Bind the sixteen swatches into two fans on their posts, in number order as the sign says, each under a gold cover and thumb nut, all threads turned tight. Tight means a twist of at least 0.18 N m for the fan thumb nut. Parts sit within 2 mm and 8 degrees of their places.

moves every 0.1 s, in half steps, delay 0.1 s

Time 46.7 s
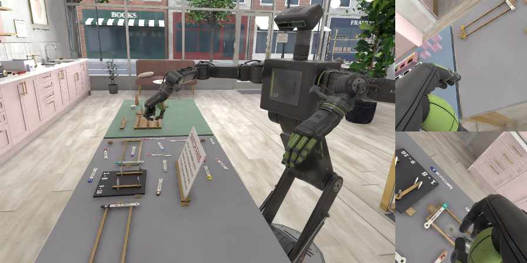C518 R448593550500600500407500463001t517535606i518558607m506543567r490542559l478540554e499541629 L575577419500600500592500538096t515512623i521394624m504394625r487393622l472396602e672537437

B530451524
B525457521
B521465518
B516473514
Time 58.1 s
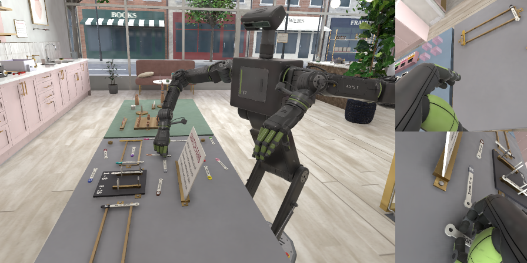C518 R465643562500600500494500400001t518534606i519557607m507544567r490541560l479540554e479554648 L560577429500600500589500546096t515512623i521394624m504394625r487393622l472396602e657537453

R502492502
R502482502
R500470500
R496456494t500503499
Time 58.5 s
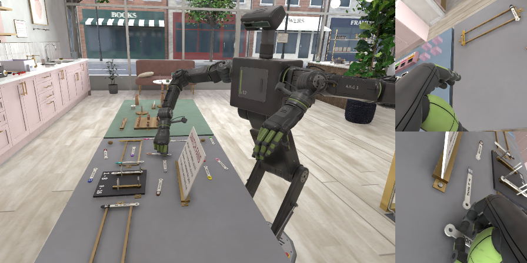C518 R465640562500600500494500400001t518534606i519557607m507544567r490541559l479541554e480553649 L560577429500600500589500546096t515512623i521394624m504394625r487393622l472396602e657537453

R493444484500498500500
R485434465500496500500e488486488
R478430449500494500500e479488473
R468434433500492500500
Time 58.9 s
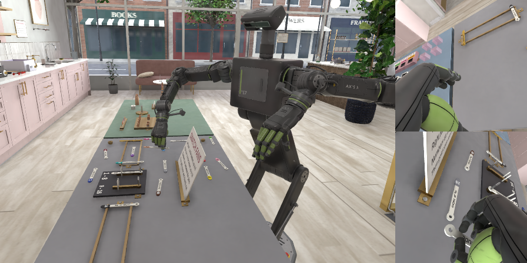C518 R462627555500600500496500400001t518534606i519557607m507544567r490541559l479541554e478550647 L560577429500600500589500547096t515512623i521394624m504394625r487393622l472396602e657537453

R465444421500490500500
R461458413500490500500
R457472406500490500500
R456486404500490498500
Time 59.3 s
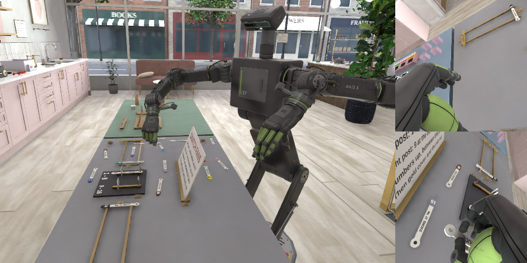C518 R453618537501600500504500400001t518534606i519557607m507544567r490541559l479541554e470553631 L560577429500600500589500546096t515512623i521394624m504394625r487393622l472396602e657537453

R454494400500490494500
R456502404500490492500e482518379
R457506408500490494500e493514378
R463512425500492494500
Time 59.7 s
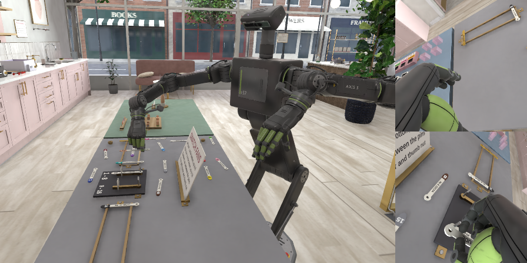C518 R443619515506600501512500401001t518534606i519557607m507544567r490541559l479541554e466557605 L560577428500600500589500546096t515512623i521394624m504394625r487393622l472396602e657537453

R472518445500494494500
R483522469500496494500
R490518488500498494500
R496510500
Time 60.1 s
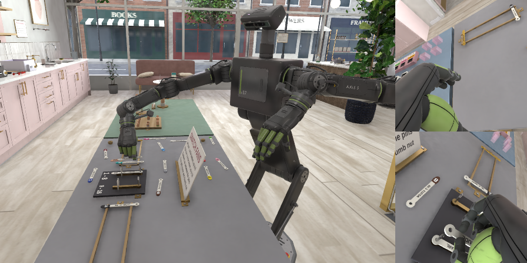C518 R439623506512599502516500401001t518534606i519557607m507544567r490541559l479541554e469560589 L560577428500600500589500546096t515512623i521394624m504394625r487393622l472396602e657537453

hold
R502500504500500500500
hold
R500498502
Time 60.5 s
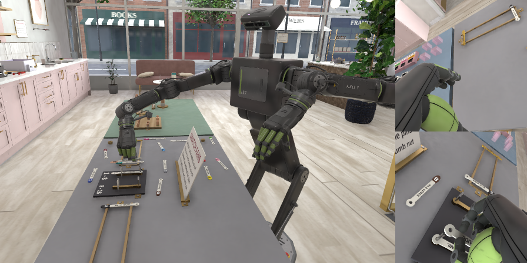C518 R439624507512599502516500401001t518534606i519557607m507544567r490541559l479541554e469561589 L560577429500600500589500547096t515512623i521394624m504394625r487393622l472396602e657537453

hold
hold
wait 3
R502496504
hold
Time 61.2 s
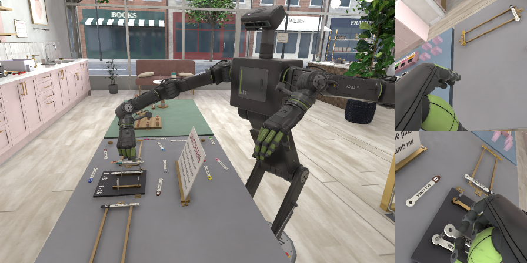C518 R439624507512599502516500401001t518534606i519557607m507544567r490541559l479541554e469561589 L560577428500600500589500546096t515512623i521394624m504394625r487393622l472396602e657537453

hold
hold
R500504502
R502510500
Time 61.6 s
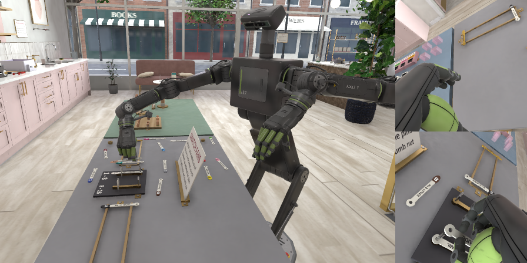C518 R439624507512599502516500401001t518534606i519557607m507544567r490541559l479541554e469561589 L560577428500600500589500546096t515512623i521394624m504394625r487393622l472396602e657537453

R502516500
R500520502
R500520502
R502518502
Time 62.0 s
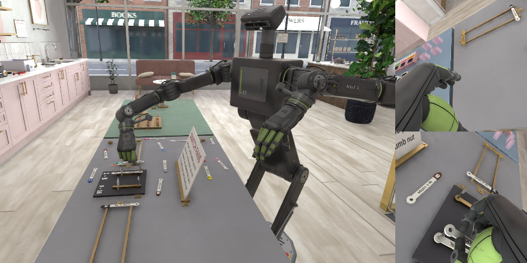C518 R439628506512599502516500401001t518534606i519557607m507544567r490541559l479541554e470563587 L560577428500600500589500546096t515512623i521394624m504394625r487393622l472396602e657537453

R502518502498502506500
R502518502498500510500
R502518504497500514500
R502520502497500516500
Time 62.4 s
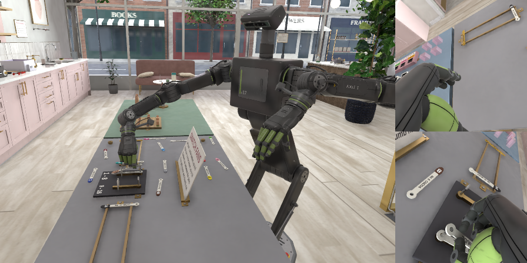C518 R439632506506600501516500401001t518534606i519557607m507544567r490541559l479541554e470565589 L560577428500600500589500546096t515512623i521394624m504394625r487393622l472396602e657537453

R502524504498500512500
R502522504
R502516502500500502500
R502508500t500502499
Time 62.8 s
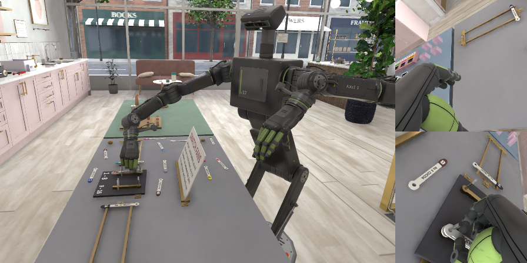C518 R439637506500600500516500401001t518534606i519557607m507544567r490541559l479541554e471567590 L560577428500600500589500547096t515512623i521394624m504394625r487393622l472396602e657537453

R502502502t500501500i500499500
Rt500499500i500501500
Rt500496501i500504500
Rt500495500i500505500
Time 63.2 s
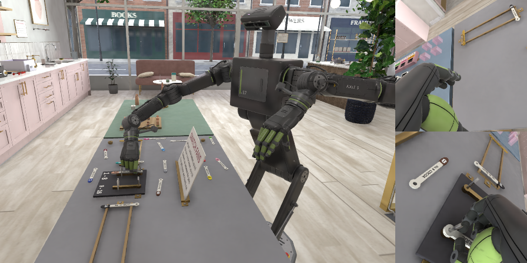C518 R439638506500600500516500401003t518533607i519559607m507544567r490541559l479541554e471568590 L560577428500600500589500546096t515512623i521394624m504394625r487393622l472396602e657537453

Rt500497500i499505500m500500503r500500502l500500502
Rm500499505l500499504
Rm500500505r500500502
Rm500500504r500500502l501499503
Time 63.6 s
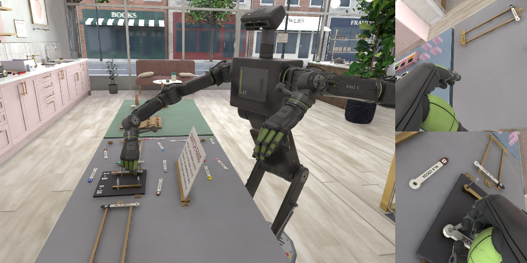C518 R439638506500600500516500401008t517530607i518563607m507543571r490541562l478540557e471568590 L560577428500600500589500546096t515512623i521394624m504394625r487393622l472396602e657537453

Rr500500502
Rr500500502
Rm500500501r500500502l500500501
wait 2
R500492502r500499501
R500486504
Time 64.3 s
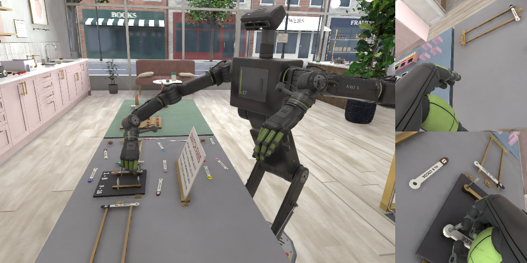C518 R439638506500600500516500401008t517530607i518564607m507544574r490541565l478539559e471567590 L560577428500600500589500546096t515512623i521394624m504394625r487393622l472396602e657537453

R500474504e492482506
R500464502
R500454502
R502450504
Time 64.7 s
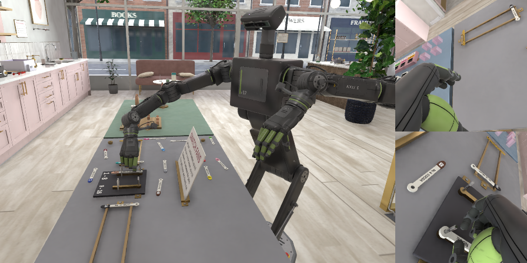C518 R439632506500600500516500401008t517530607i518564607m507544574r490540566l478539559e469563592 L560577428500600500589500546096t515512623i521394624m504394625r487393622l472396602e657537453

R500452502
R502460502
R502470502
R500480502
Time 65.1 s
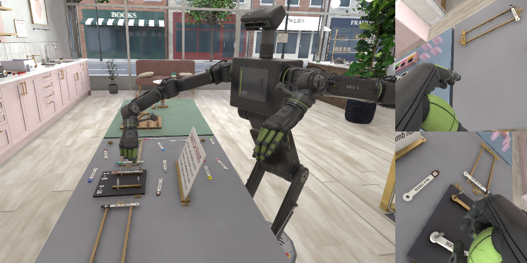C518 R439623506500600500515500401008t517530607i518564607m507544574r490540566l478539559e468559594 L560577428500600500589500546096t515512623i521394624m504394625r487393622l472396602e657537453

R500490502
hold
hold
B499500499
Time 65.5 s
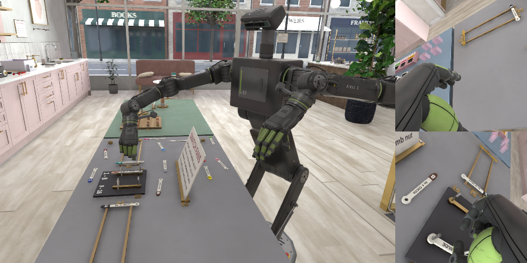C518 R439621506500600500516500401008t517530607i518564607m507544574r490540566l478539559e467559594 L560577428500600500589500546096t515512623i521394624m504394625r487393622l472396602e657537453

B493504490
B481510473
B468518455
B459523443
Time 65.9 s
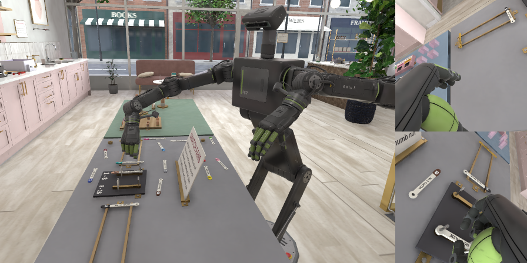C518 R442622518501600500508500400008t517530607i518564607m507544574r490540566l478539559e478559605 L557577432501600500592499540096t515512623i521394624m504394625r487393622l472396602e657537450

B457524439
B459523442
B467518454
B480511471
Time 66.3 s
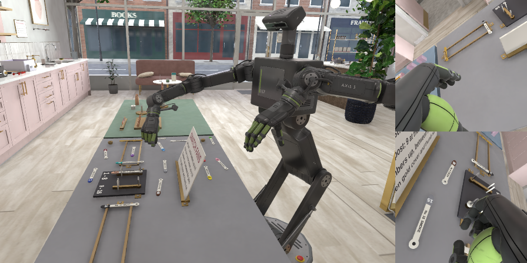C518 R458621547500600500491500400008t517530607i518564607m507544574r490540566l478539559e505559625 L557577442499600500597500524096t515512623i521394624m504394625r487393622l472396602e655537442

hold
hold
hold
hold
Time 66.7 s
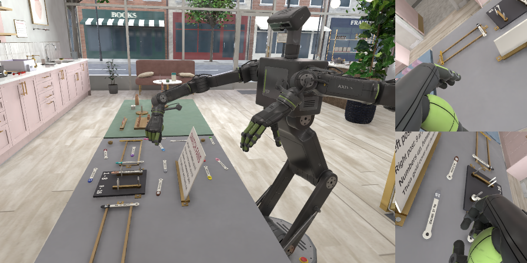C518 R457622548501600500490500401008t517530607i518564607m507544574r490540566l478539559e508559626 L554577442500600500598499522096t515512623i521394624m504394625r487393622l472396602e654537441

hold
hold
hold
hold
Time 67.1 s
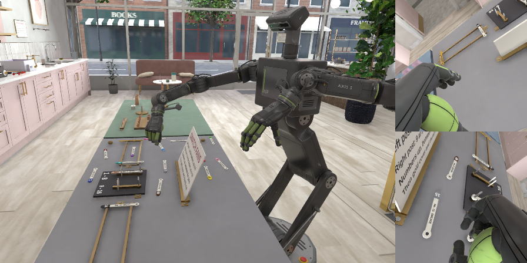C518 R458621549500600500490500401008t517530607i518564607m507544574r490540566l478539559e508559627 L556577442500600500597500522096t515512623i521394624m504394625r487393622l472396602e655537441

hold
hold
R512498508500504500500
R527498515500508500500
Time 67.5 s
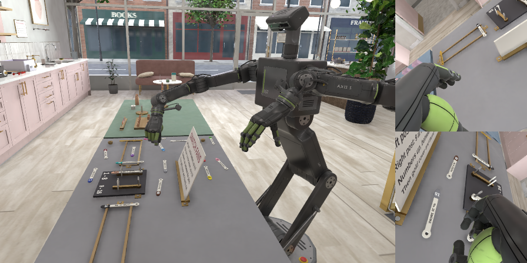C518 R459622549500600500489500401008t517530607i518564607m507544574r490540566l478539559e508559628 L555577442500600500597500522096t515512623i521394624m504394625r487393622l472396602e655537441

R547500524500516500500
R567504530500522500500
R585506537500528500500
R597506542498532500500
